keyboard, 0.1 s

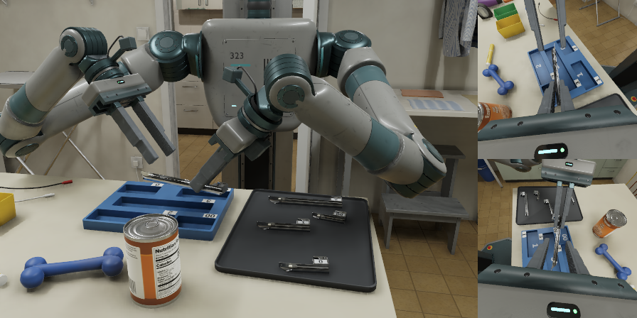R -155 250 763, 58 75 -31, -48 0 -88, 42. L -73 295 718, -57 76 31, 47 0 88, 12. Camera 387, 0 33 94, 100 1 0

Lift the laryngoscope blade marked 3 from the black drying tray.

L> x12
